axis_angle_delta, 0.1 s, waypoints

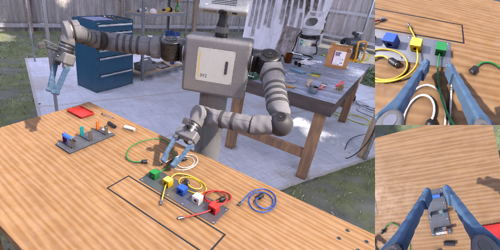R 507 -591 265, 38 -18 -91, -42 -91 0, 26. L 504 -77 44, 75 -31 -59, -38 -93 0, 36. Camera 1476 206 712, -88 -20 -44, -26 96 9

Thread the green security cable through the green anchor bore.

right position: 0.0 0.0 0.0
left position: -0.5 0.2 -0.1; rotation: 0.42 0.91 0.01 1.8; gripper: 3.7
